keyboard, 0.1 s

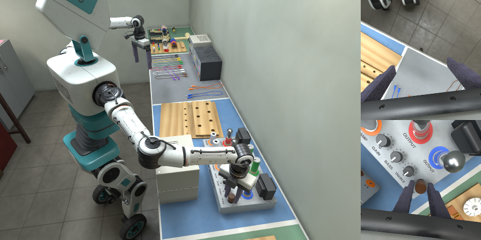R 201 826 489, 0 100 0, 76 0 -65, 33. L -248 634 1326, 0 100 0, -69 0 72, 128. Base. Camera 916, -1 64 77, 100 1 0

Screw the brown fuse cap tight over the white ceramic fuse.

R> q11
